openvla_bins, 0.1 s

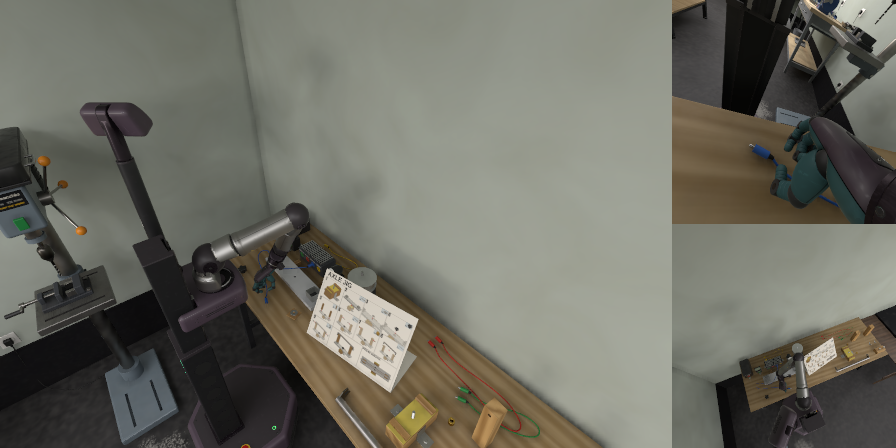R -334 324 1653, 9 90 43, -94 22 -25, 11, tips 18 29 106, 17 66 108, 6 44 74, -10 40 66, -22 39 60. Base. Camera 1229, -3 -82 -57

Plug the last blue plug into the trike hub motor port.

128 131 127 128 128 128 36 128 127 128 128 129 128 128 128 128 128 128 128 128 128 128 128 128 128
